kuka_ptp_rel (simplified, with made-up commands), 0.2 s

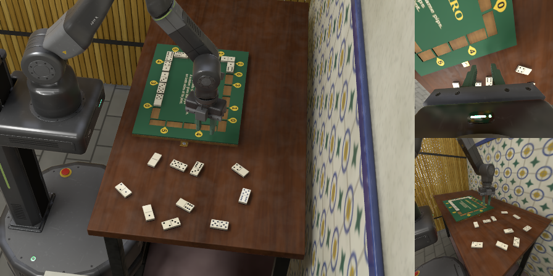R joints -7 47 97 1 36 -71, 515 -9 85, 0 1 -100, 97 -23 0, 32. Torso joints 480. Base. Camera 658 -1175 1373, -8 66 -75, 99 13 1

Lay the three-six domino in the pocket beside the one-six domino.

PTP_REL {A1 5.05, A2 0.34, A3 0.49, A4 -0.76, A5 -1.07, A6 -2.64}
